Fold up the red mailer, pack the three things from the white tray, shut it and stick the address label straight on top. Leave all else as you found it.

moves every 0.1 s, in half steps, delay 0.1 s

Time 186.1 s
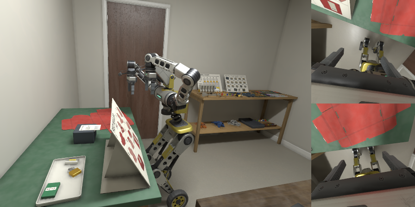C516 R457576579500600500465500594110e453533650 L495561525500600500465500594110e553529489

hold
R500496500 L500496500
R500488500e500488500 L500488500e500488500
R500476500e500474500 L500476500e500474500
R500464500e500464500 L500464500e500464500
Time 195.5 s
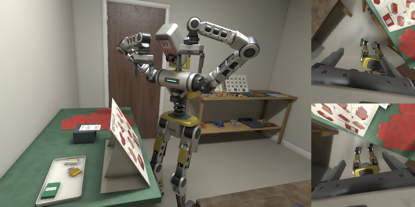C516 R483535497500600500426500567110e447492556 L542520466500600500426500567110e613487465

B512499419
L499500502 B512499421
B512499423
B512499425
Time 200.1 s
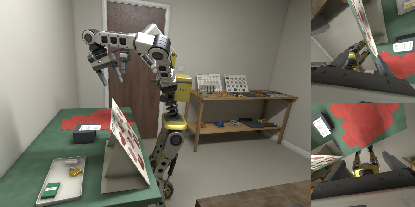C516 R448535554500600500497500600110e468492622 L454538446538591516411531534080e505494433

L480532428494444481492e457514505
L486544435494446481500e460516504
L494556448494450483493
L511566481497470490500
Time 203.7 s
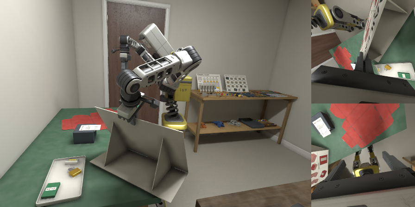C516 R448535554500600500497500600110e467492622 L485568407500584554460550423003e535503425

L542498450501454498500
L539498446501452498500
L537500446501450498500
L534498444498448499500
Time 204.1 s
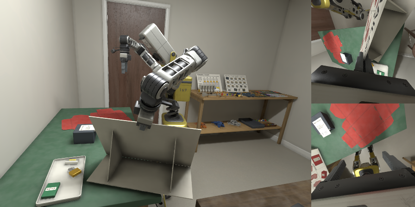C516 R448535554500600500497500600110e467492622 L494568396480584551491550414003e541503427

L530498443500446500500
L526498441501444498500
L521500444501446498500
L513504466501466498500
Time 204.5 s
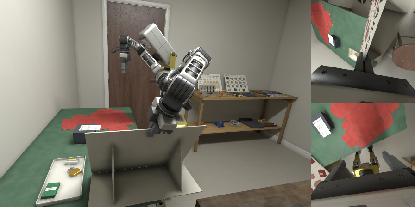C516 R448535554500600500497500600110e467492622 L501568383461584538528550418003e545504428

L504508491
L500510500
L499510502
L499506502
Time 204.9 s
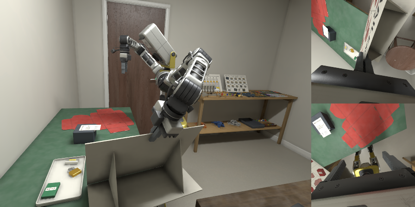C516 R448535554500600500497500600110e468492622 L502570380458584534537550421003e546505428

hold
L500500500
hold
L499502502500500500537
hold
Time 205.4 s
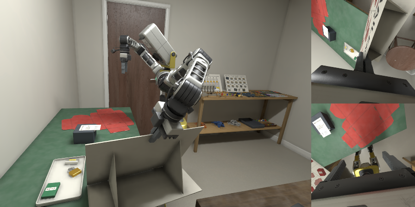C516 R448535554500600500497500600110e467492622 L502571380458584534536550421005e546505427

L500500500
hold
L503496497
L515470489
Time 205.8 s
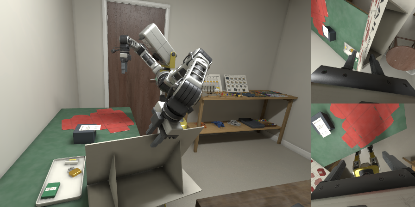C516 R448535554500600500497500600110e467492622 L502571380458584534536550421040e546505428

L527442478500500500506
L531426480498500499500
L522428491498500495500
L490446526492500488500e493444536
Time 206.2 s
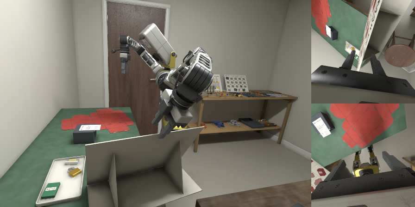C516 R448535554500600500497500600110e467492622 L507558376458585533537549421046e546504428

L460470562487498482500e496416562
L445482584486498480505e498418574
L439492595484498479500e518446566
L439504601485498482500e553490541
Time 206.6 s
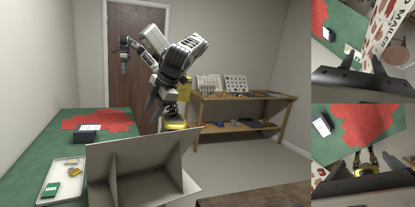C516 R448535554500600500497500600110e467492622 L498552390470592524544535417051e545489439

L440512603487498484500e560518516
L442518602488496487504e537518503
L442522604490498488500e513514494
L442524604492498486500e498518478
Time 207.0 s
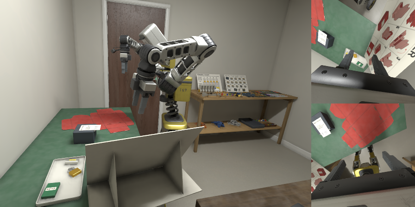C516 R448535554500600500497500600110e468492622 L485555413482597513549521415055e554489445

L442526604492498486500e481526459
L442526604492498488503e462530447
L442526604492498488500e439530441
L444524603492498488500e414508457
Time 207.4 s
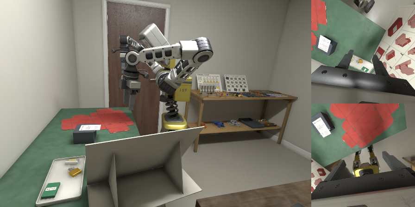C516 R448535554500600500497500600110e468492622 L472560437492600506551509414058e550494438

L445524601492496488500e393486479
L456520582495496490500e404492488
L478512541500498496500e450504490
L495504509502500501503
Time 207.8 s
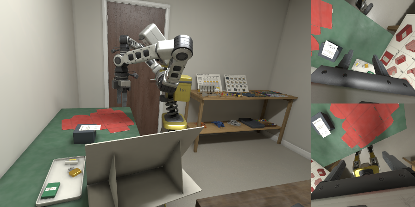C516 R448535554500600500497500600110e468492622 L462565456500600499553499415058e529493432

L501500498502500501500
hold
hold
hold
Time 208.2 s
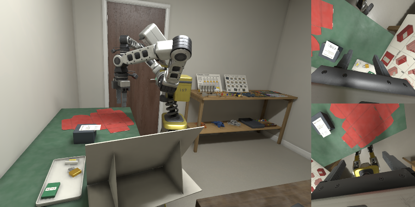C516 R448535554500600500497500600110e468492622 L462565456500600500553500415061e527494431

hold
hold
R501502498499502497500
R505504493496504494500
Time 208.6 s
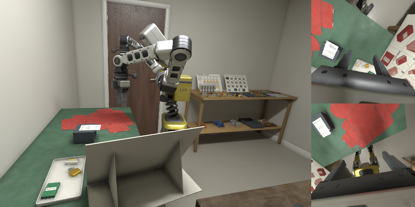C516 R448535554500600500497500600110e468492622 L462565456500600500553500415061e527494431

R507504488493506491500
R511506483490508488500e499504504
R515508478485512484500e500504504
R516506474482514478500e496506505
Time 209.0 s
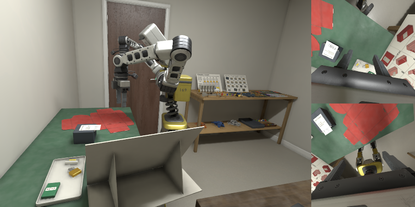C516 R450536551508599493503507600110e467493623 L462565456500600500553500415061e527494431

R516504470480518473500e492510504
R516502463479522471500e492512505
R516496457476526467500e492512505
R514490452474530462500e493514508
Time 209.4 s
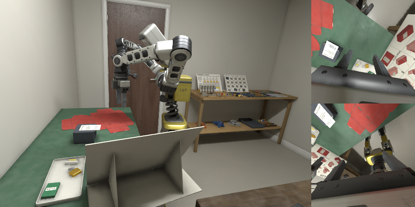C516 R454537543526593475521520596110e465495624 L462565456500600500553500415061e527494431

R508484450473536458500e490516509
R500476449473540453500e489518511
R490470447470544448500e489520511
R475464446472548445500e489522511
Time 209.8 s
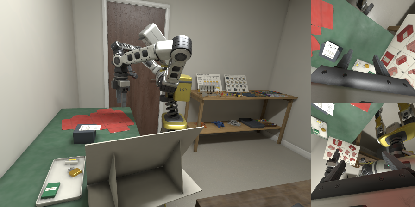C516 R455532532543573447555525580110e463498625 L462565456500600500553500415061e527494431

R457458450473554441500e489522511
R438456455473558436500e491522512
R419458465473560430500e491524512
R397464474474562426500e489526511
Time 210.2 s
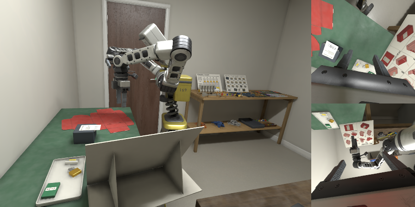C516 R444523521541538417589503545110e461503627 L462565456500600500553500415061e527494431

R376474488476566423500e489528513
R359490507478568417500e491528514
R345510527479570413500e492528514
R338536544480570411500e492530514
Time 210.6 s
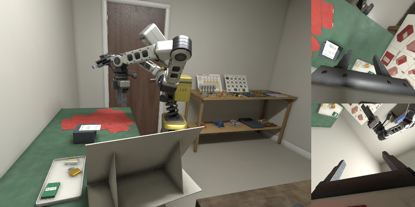C516 R415519520505506400586449502110e459508629 L462565456500600500553500415061e527494431

R339562565479572409500e492530514
R346590585480574405500e494530515
R357608602480574405500e496530516
R378596604481574414500e496522509
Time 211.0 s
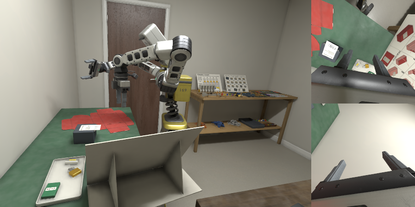C516 R380535536454506411524405480110e457514632 L462565456500600500553500415061e527494431

R407560589486568429500e499510504
R434528573488560440500
R452514565488558446500
R468516563490554447500e498500495
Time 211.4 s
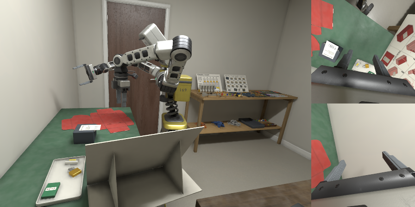C516 R361547555426531440465406495110e457516633 L462565456500600500553500415061e527494431

R485520563490552447500e500496496
R502522556487550448500e500492494
R516522553489548449500e500492494
R530522545489544449500e501494496
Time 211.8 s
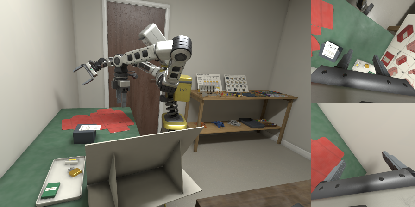C516 R359552568425557466434429524110e457516632 L462565456500600500553500415061e527494431

R541520539491542450500e500494494
R549518535493538450500e498494493
R555512529492534452500e500494496
R562508523494532453500e500494494
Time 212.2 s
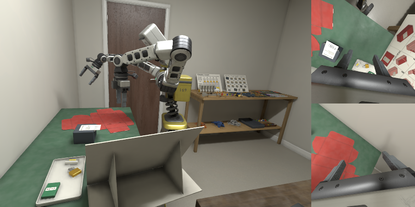C516 R369556577445581482424459550110e457515631 L462565456500600500553500415061e527494431

R563504519497530456500e498494493
R565498516498526459500e496494492
R563494515500522460500e500496494
R561494514501520462500e498498493
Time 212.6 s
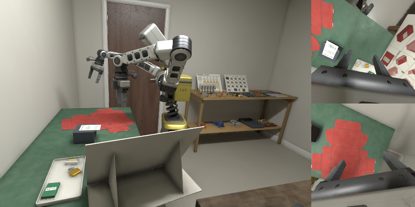C516 R383556581471595488428486568110e457514630 L462565456500600500553500415061e527494431

R556502517501520464500e495504496
R535530526501522464500e489518494
R501566537502522473500e484530492
R479584539502520484500e484536492
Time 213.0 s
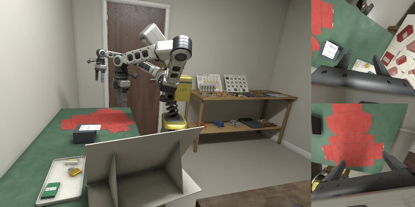C516 R393560586496600491439504579110e456515629 L462565456500600500553500415061e527494431

R475582538502516490500e486534492
R481570533502512494500e487528495
R486556527503510497500
R490542522503508497500
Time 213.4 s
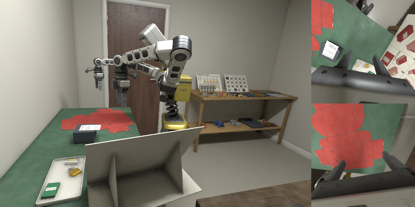C516 R388577593502600493449507586110e452522628 L462565456500600500553500415061e527494431

R492528516501506498500
R496514509
hold
R500500500
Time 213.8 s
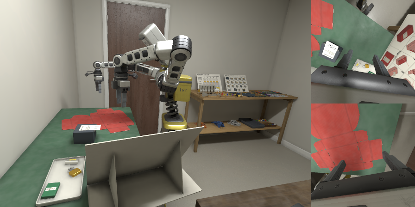C516 R387583596503600493452507587110e452526628 L462565456500600500553500415061e527494431

hold
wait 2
L499500502502500501500
L499502508508498501500
L497502518514494503500
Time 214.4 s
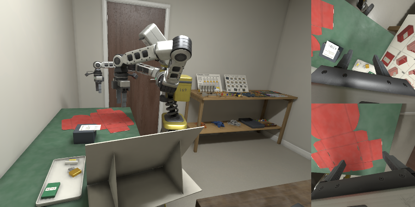C516 R387583596503600493452507587110e452526628 L462565456500600501553501415061e527494431

L495502526520492503500e507510494
L494502534528492504500e508514490
L490500543534488506500e510522485
L487496551540484507500e509528482
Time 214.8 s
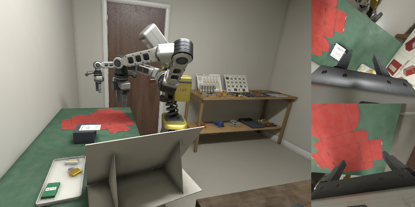C516 R387582596503600493452507587110e452526628 L460565463496598519558518420061e529497429

L483490556547482507500e510534480
L477480560553480507500e508540478
L470468562559478507500e507546475
L464458561564474505500e505550474
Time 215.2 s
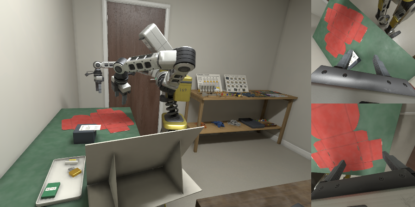C516 R387583596503600493452507587110e452526628 L456562476486584552566547442061e531504424

L459448557568472502500e501554475
L454438549570470501500e500558477
L448430540574468498500e493564478
L443428528576468492500
